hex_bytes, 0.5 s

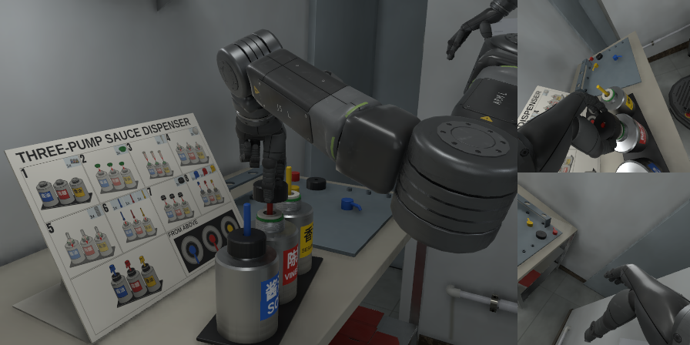R 623 50 1443, 0 100 0, -83 0 56, 96, tips 15 -12 123, 21 106 124, 4 106 125, -13 107 122, -28 104 102. L 20 229 727, 0 100 -2, -14 -2 -99, 49, tips 15 -16 125, 24 -79 125, 6 -80 126, -10 -43 56, -22 -42 51. Base. Camera 421, 0 27 96, 100 0 0

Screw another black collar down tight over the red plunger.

800800800800800800000800800800800800800800800800800800800800800800805800929800800800A4A800800800800800800800800800800800800800800800800800800
